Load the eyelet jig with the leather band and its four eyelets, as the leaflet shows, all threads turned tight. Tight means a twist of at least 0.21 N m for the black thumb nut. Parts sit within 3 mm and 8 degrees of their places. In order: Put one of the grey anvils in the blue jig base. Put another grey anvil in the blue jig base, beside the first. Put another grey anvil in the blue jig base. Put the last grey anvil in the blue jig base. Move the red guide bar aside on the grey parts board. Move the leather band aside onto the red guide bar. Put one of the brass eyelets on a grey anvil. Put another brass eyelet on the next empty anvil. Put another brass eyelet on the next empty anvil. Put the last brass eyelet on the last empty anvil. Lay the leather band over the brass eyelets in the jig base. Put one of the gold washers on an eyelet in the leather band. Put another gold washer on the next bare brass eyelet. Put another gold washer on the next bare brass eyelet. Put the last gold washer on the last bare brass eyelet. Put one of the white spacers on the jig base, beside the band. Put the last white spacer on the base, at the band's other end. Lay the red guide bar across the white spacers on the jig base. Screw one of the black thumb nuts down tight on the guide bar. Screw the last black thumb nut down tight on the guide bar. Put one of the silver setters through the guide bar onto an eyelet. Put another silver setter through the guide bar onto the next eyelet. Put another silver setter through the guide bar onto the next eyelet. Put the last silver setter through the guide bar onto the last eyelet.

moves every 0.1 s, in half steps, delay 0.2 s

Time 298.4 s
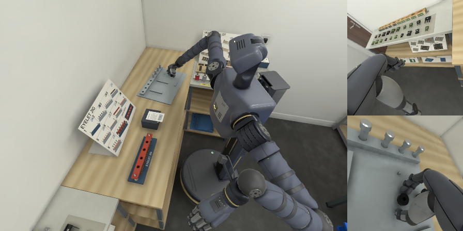C549 R503741579500600500436500577032t515523624i524569626m507571625r490540566l479539559e573636541 L531668284500600500591500542096t515512623i521394624m504394625r487393622l472396602e618663274

Ri500494500m500496500
Rt500503500i500495500m500496500
Rt500504500i500496500m500496500
Rt500504500i500500499m500496500
Rt500499500m500495500
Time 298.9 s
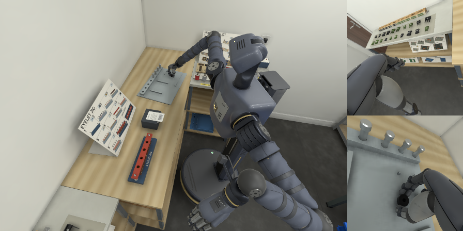C549 R503741579500600500436500577024t515526624i524563626m507566625r490540566l479539559e573636541 L531668284500600500591500542096t515512623i521394624m504394625r487393622l472396602e618663274

Rt500504499i499497499m499499499
Rt501512497i499493499m499496498r500501498l500501498
Rt501513497r500500497l501500497
Rt501510498l501500497
Rt501511497i499494498m500495498r500500497l501501498
Rt501513497i499493498m500494498r500500497l501500498
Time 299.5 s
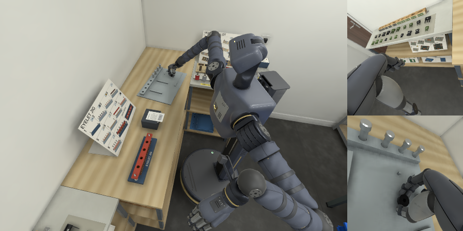C549 R503741579500600500436500577020t515528624i524562625m506565625r490540564l479539557e573636541 L531668284500600500591500542096t515512623i521394624m504394625r487393622l472396602e618663274

Rt501514496l500500498
Rt501515496i499492498m500493498r500500497l500500498
R500496500l500500498
R500492500t501515496r500501497l500501498
R500482500t501516496m500492497l500501498
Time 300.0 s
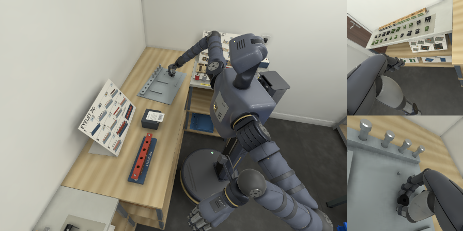C549 R503741579500600500436500577019t515528624i524561625m506564625r490540559l479540553e573636541 L531668284500600500591500542096t515512623i521394624m504394625r487393622l472396602e618663274

R499468497r500501498
R499454494i498492497r500501499l500501499e519474493
R497440486500498500500t502517495l500501499e526468491
R495432472500494500500i498491497r500501499e532464488
R491428453498490499500m500491496r499501499e533464486
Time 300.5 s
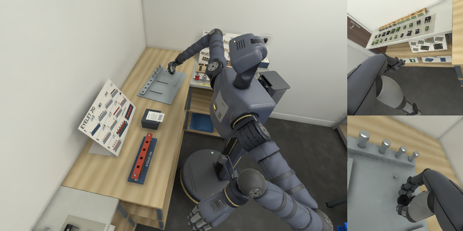C549 R502729577500600500435499576019t515528624i524560625m506565625r490541557l478542551e577631540 L531668284500600500591500542096t515512623i521394624m504394625r487393622l472396602e618663274

R486436431498484499500t502519494r499501499e532466485
R483450411500476500500i498490497r500501499e523472487
R479466399500472500500
R478480396500468500500r500501500
R478490393498468499500
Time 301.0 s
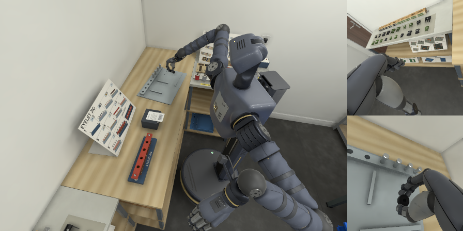C549 R499716558500600500423500564019t515528624i524560625m507564625r490542556l478542551e584623536 L531668284500600500591500542096t515512623i521394624m504394625r487393622l472396602e618663274

R478498393498468499500
R477500391500468500500
R479500392499468502500
R478500393497466501500
R478500393498466499500
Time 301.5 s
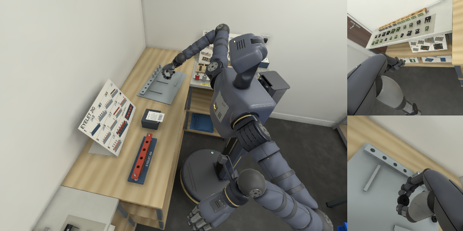C549 R493715529500600501408500539019t515528624i524560625m507564625r490543556l478542551e582624537 L531668284500600500591500542096t515512623i521394624m504394625r487393622l472396602e618663274

R478500393500468500500
R479502392500468500500e461536515
R479502392498468499500
R479500392497468501500
R478500393499468502500
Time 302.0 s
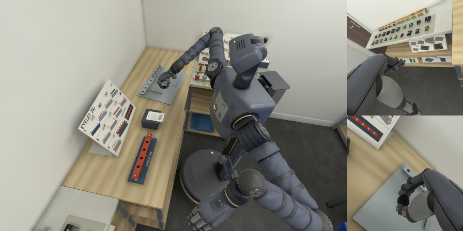C549 R487715500500600500400500509019t515528624i524560625m507564625r490543556l478542551e571632541 L531668284500600500591500542096t515512623i521394624m504394625r487393622l472396602e618663274

R478498393500468500500
R479498392500468500500
R479500392500468500500
R476500392500466500500
R476500392497466501500
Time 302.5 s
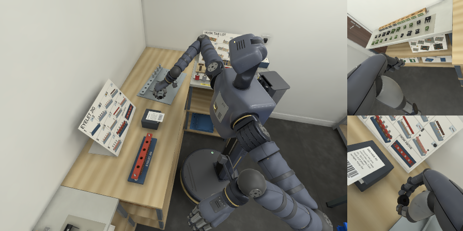C549 R481715471500600500402500479019t515528624i524560625m507564625r490543556l478542551e551647541 L531668284500600500591500542096t515512623i521394624m504394625r487393622l472396602e618663274

R478500393497468501500e409560463
R480500393500468500500
R479498392500468500500
R479500392500468500500
R478500393499468502500
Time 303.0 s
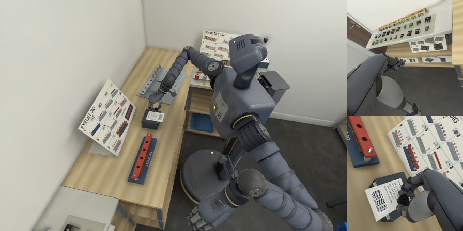C549 R475715439500600500415500448019t515528624i524560625m507564625r490543556l478542551e527663530 L531668284500600500591500542096t515512623i521394624m504394625r487393622l472396602e618663274

R478500393499468502500
R478498393499468502500e425524421
R480498393500468500500e429514419
R479498392500468500500
R479500392499468502500
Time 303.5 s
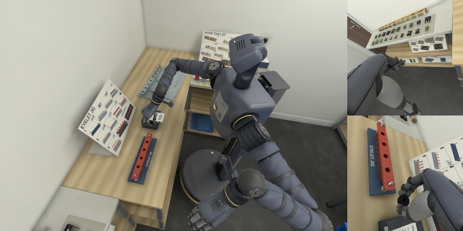C549 R470715414500600500432500427019t515528624i524560625m507564625r490543556l478542551e506672510 L531668284500600500591500542096t515512623i521394624m504394625r487393622l472396602e618663274

R478500393499468502500
R479500395497468501500
R478498393497468501500t503519494i498489496m499491497
R478498393499468502500
R478498393499470502500
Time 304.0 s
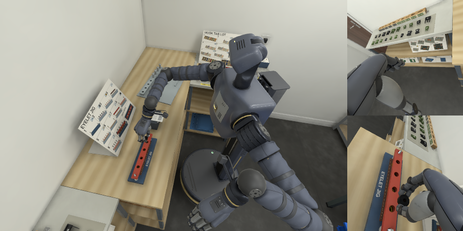C549 R463715382500600500460500408019t515528624i524560625m506564625r490543556l478542551e492674484 L531668284500600500591500542096t515512623i521394624m504394625r487393622l472396602e618663274

R479500392500472500500
R478500396499476502500e485486389
R479500402499480502500
R483500411497488501500
R485500422497494501500
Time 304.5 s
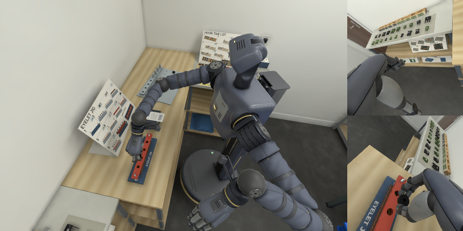C549 R458715356500600501481501402019t515528624i524560625m506564625r490543556l478542551e488672455 L531668284500600500591500542096t515512623i521394624m504394625r487393622l472396602e618663274

R488502439499496502500e509488429
R490504454e505478446
R491504470e503480466
hold
R498500499
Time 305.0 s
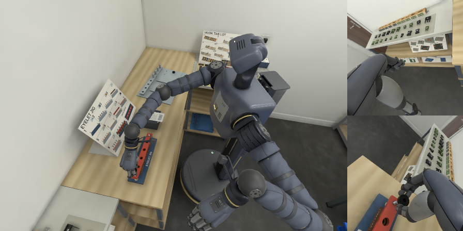C549 R455716340500600500485500401019t515528624i524560625m506564625r490543556l478542551e490668437 L531668284500600500591500542096t515512623i521394624m504394625r487393622l472396602e618663274

hold
Rt501518495
R500506500
R502520501e498494503
R501528503e498494503
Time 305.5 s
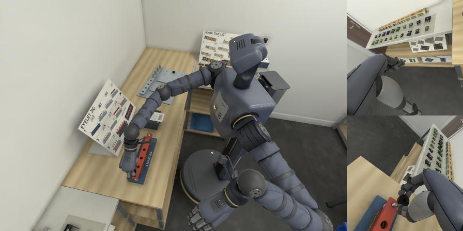C549 R455716340500600500484500401019t515528624i524560625m506564625r490543556l478542551e490668437 L531668284500600500591500542096t515512623i521394624m504394625r487393622l472396602e618663274

R498526503
R501518503
R502508501
hold
hold
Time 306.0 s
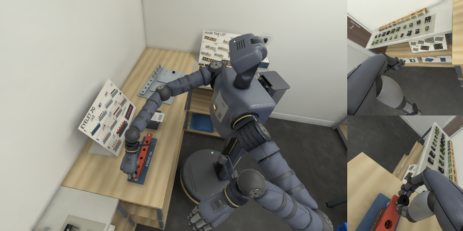C549 R455722340500600500484500401019t515528624i524560625m506564625r490543556l478542551e490668437 L531668284500600500591500542096t515512623i521394624m504394625r487393622l472396602e618663274

R500500500
R500502500498500499500
R500506500
R499506502
R500506500
R500510500
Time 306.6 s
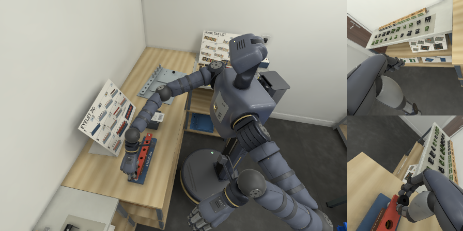C549 R455723340500600499484499401019t515528624i524560625m506564625r490543556l478542551e490669437 L531668284500600500591500542096t515512623i521394624m504394625r487393622l472396602e618663274

R502512501
R502510501
hold
hold
hold
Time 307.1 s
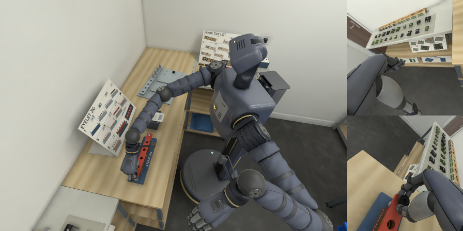C549 R455725340500600499484499401018t514528624i524559625m506564625r490543556l478542551e490670437 L531668284500600500591500542096t515512623i521394624m504394625r487393622l472396602e618663274

R500500500500516500500
R501500498500532500500
R500500500499538502500
R500500500500538500500
R500500500500538500500
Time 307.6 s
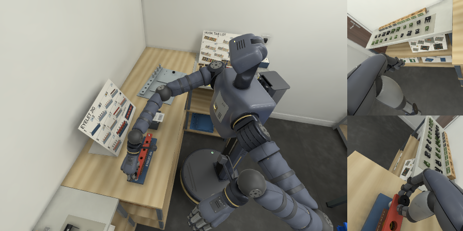C549 R455725340499600499463498407018t513528624i524559625m506565625r490543556l478542551e490669438 L531668284500600500591500542096t515512623i521394624m504394625r487393622l472396602e618663274

R500500500500540500500t504519494i498490496
R500500500500540500500
R500500500500538500500
R500500500500538500500e502492487
R500500500501540498500
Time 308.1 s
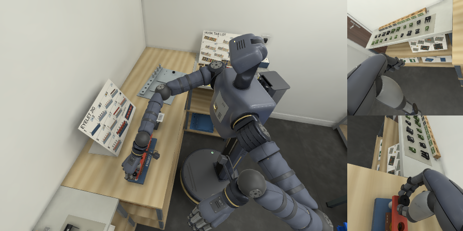C549 R455725340499600499433498426018t514529624i524559625m506565625r490543556l478542551e490668438 L531668284500600500591500542096t515512623i521394624m504394625r487393622l472396602e618663274

R500500500501540498500
R500500500500538500500
R499500502500538500500t505518495m500490496
R499500502500536500500
R499500502502522501500
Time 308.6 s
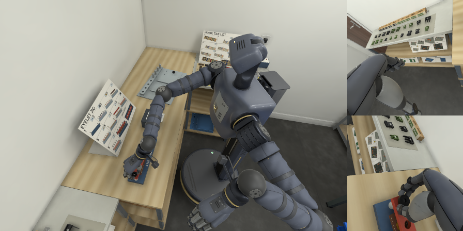C549 R454725340499600499411499454018t515529624i524559625m506565625r490543556l478542551e491668432 L531668284500600500591500542096t515512623i521394624m504394625r487393622l472396602e618663274

R502500501502508501500
hold
hold
R502500504501500498500t502514496i498491496m500493497
R502500508501498496500t501505499i499497499m500498499
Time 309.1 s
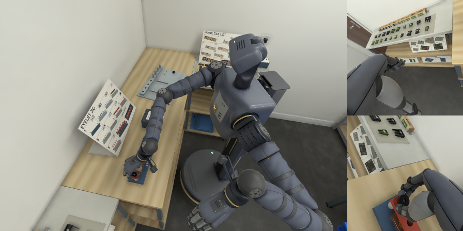C549 R454725340498600499408498460018t515529624i524559625m506564625r490543556l478542551e492668430 L531668284500600500591500542096t515512623i521394624m504394625r487393622l472396602e618663274

R492500502499496497500t500499500i500501500m500501500
R484500494500492500500t500497500i500501500m500501500
R494500477500490500500t500498500i500502500m500503500
R513500463500488500500m500501500
R537500474500488500500t500504499e503494492
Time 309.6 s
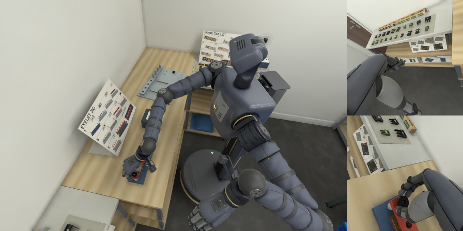C549 R453725338500600500410500456027t515522625i525561625m507566625r490543556l478542551e493668428 L531668285500600500591500542096t515512623i521394624m504394625r487393622l472396602e618663274

R548500504500490500500i500504500r500499502l500499502
R527498528500490500500t500502500r500497504l500499503
R496500541500490500500i499504500r500498506l501498506
R475500544500490500500r500499504
R463504552502492501500l501499504
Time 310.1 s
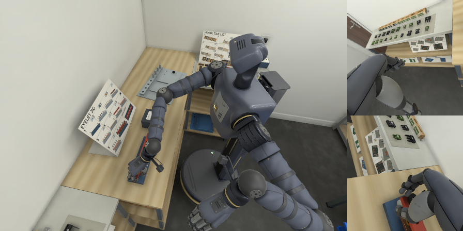C549 R461725338500600499415500447027t515526624i524566625m508570626r490540560l478540554e491668432 L531668284500600500591500542096t515512623i521394624m504394625r487393622l472396602e619663274

R457504560503494499500m496491498r500500502
R463502555501492498500m497485496r500500502 L496496509
R462502520501492498500i497489499m498489497r500500502
R469500474500490500500i498489499m500499500 L502498504
R494500448502490501500i500497500m500502501r500500501l500500501e512492450 L503502495
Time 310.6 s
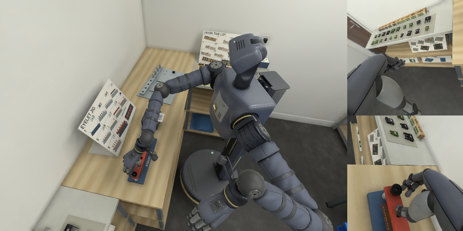C549 R451725348500600500420500440025t516527625i524568625m506564624r490540564l479539558e489668441 L530668285500600500591500541096t515512623i521394624m504394625r487393622l472396602e618662274

R521502447502490501500i501500500m501503501r500500502e512494457
R536498454500490500500i501502500e511498466 L503500499
R544498460497490501500m500501500e510500475
R547498484497490501500t506509499m500501500
R546500514500490500500t502504499
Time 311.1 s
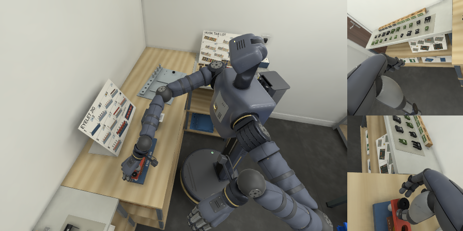C549 R456725336500600500427500432027t514524625i524566625m506566625r490540566l479539559e491667431 L531668285500600500591500541096t515512623i521394624m504394625r487393622l472396602e618663274

R515500534500490500500t500501500 L498500499
R483500539500490500500
R465500537500490500500
R453502541503492499500
R447504546501492498500m498490498 L497500505
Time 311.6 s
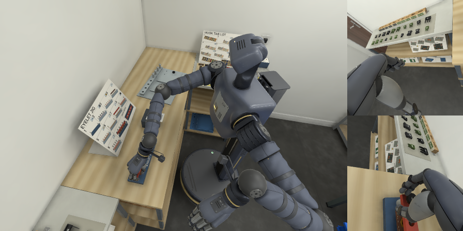C549 R458725341499600499435499424030t515527624i524566625m509577627r490540566l479539559e489667439 L532668284500600500591500542096t515512623i521394624m504394625r487393622l472396602e619663274

R453504541500492500500m498486497
R461504512502492501500i497491499m499489497
R475500469500492500500i497489499m500499500
R506498448500490500500i499497500m500502501 L503500495
R533500455500490500500i500500499m500504501
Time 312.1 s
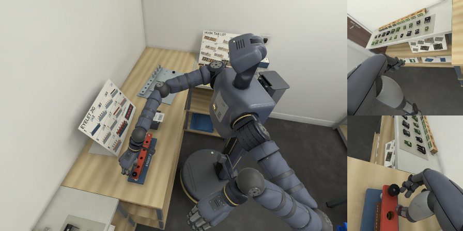C549 R449725343500600500442500419023t515527625i523565626m506564625r490540566l479539559e489667439 L531668285500600500591500541096t515512623i521394624m504394625r487393622l472396602e618663274

R545500465500490500500i501501500e505496482
R556500470498488499500t507504500e503496485
R554500495499490502500t509509499i500501500 L503500499
R541502525500490500500t503504499
R506500538500490500500t500501500 L500500500
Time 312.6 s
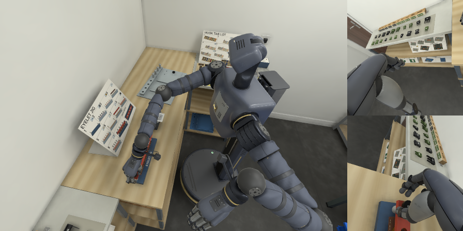C549 R460725337500600500449500414025t515526625i524566625m506567625r490540566l479539559e490667436 L531668284500600500591500541096t515512623i521394624m504394625r487393622l472396602e618663274

R474500535500490500500t499499500 L497498505
R458500527500490500500
R445502528500492500500m499497499
R443504531501494498500m498490497 L496500502
R448504528503492499500m498488497
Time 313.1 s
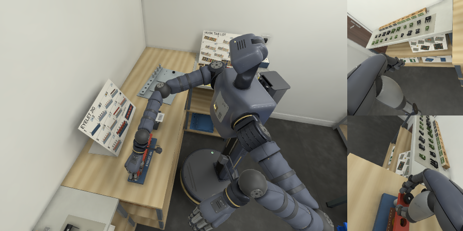C549 R456725343500600499459499409030t516527624i524569625m507576627r490540566l479539559e488668442 L532668284500600500591500542096t515512623i521394624m504394625r487393622l472396602e619663274

R461504500502492501500i498491499m499492498
R485502466500490500500i498489499m500499500
R518498452500490500500i500497500m501502501 L502500497
R542498463502490501500i500501500
R553500478500490500500e499496502
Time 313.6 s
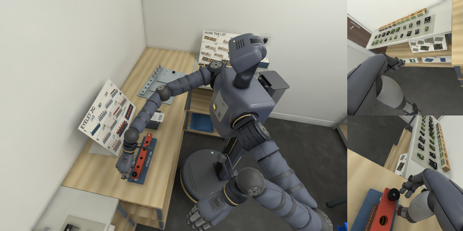C549 R450726340500600500466500406024t515526624i523565625m506565625r490540566l479539559e491669434 L531668285500600500591500541096t515512623i521394624m504394625r487393622l472396602e618662274

R561498485498490499500t506505500m500501500 L502498504
R552498509497490501500t507510499
R531500536500490500500t502504500
R498502539500490500500t500501500
R467500528500490500500t499499500
